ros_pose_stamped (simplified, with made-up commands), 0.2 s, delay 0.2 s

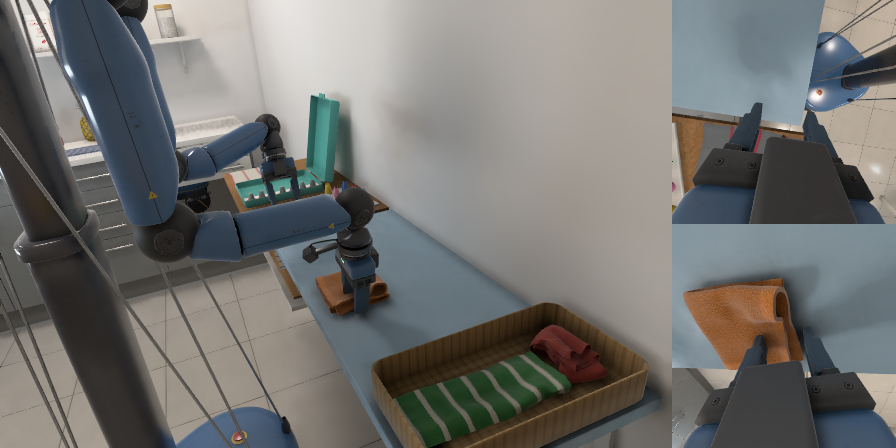R 399 -155 25, -1 20 -98, 0 -98 -20, 53. L 369 266 110, 0 -42 -91, -100 0 0, 60. Base. Camera 144 -899 540, 27 88 -40, 93 -34 -11
right_pose: {position: {x: 0.3992, y: -0.1546, z: 0.0254}, orientation: {x: -0.995, y: 0.000, z: 0.003, w: 0.102}}
right_gripper: {position: 0.0534}
left_pose: {position: {x: 0.3687, y: 0.2664, z: 0.1102}, orientation: {x: 0.689, y: -0.692, z: 0.154, w: 0.152}}
left_gripper: {position: 0.0602}
base: {forward: 0.0000, left: 0.0000, turn_left: 0.000}

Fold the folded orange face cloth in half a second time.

right_pose: {position: {x: 0.3996, y: -0.1534, z: 0.0169}, orientation: {x: -0.995, y: 0.000, z: -0.001, w: 0.104}}
right_gripper: {position: 0.0410}
left_pose: {position: {x: 0.3687, y: 0.2665, z: 0.1102}, orientation: {x: 0.689, y: -0.692, z: 0.154, w: 0.152}}
